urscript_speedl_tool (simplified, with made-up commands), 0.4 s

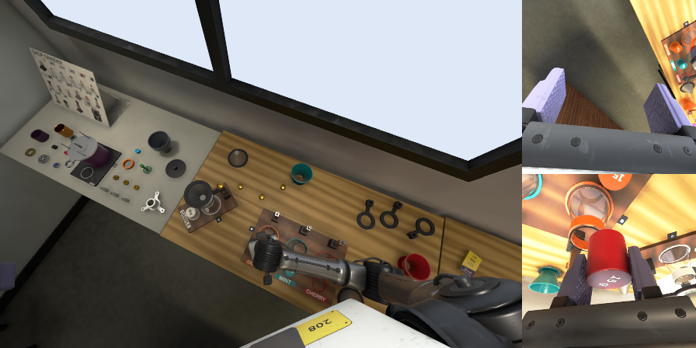R 5 781 36, -8 97 25, -96 0 -28, 44. L -438 340 -52, 0 100 0, 94 0 34, 94. Base. Head -20 69. Camera 962, 0 93 36, 100 0 0

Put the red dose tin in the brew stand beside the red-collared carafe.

right: speedl(in_tool([0.119, -0.104, -0.013, 0.19, 0.01, 0.70]), a=5)
right: rq_move(163)
left: speedl(in_tool([0.000, 0.000, 0.000, 0.00, 0.00, 0.00]), a=5)
left: rq_move(0)
set_base([0.000, 0.000, 0.000])
set_head([0.00, 0.00])
